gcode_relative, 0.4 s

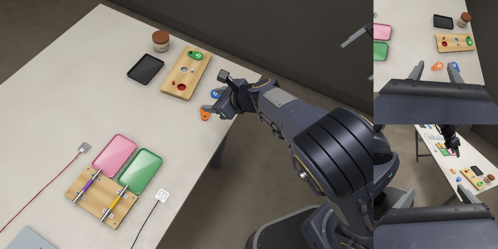R 457 -67 244, -9 84 -53, 91 28 29, 110. L 528 349 153, 63 27 -73, 53 -83 16, 60. Camera 77 616 851, 48 -20 -85, -35 -94 2

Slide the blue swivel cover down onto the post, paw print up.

T1 G91 G1 X0.3 Y-0.3 Z-0.1
T2 G91 G1 X60.2 Y-51.8 Z-49.1 A2.8 B4.8 C13.7 S59.7
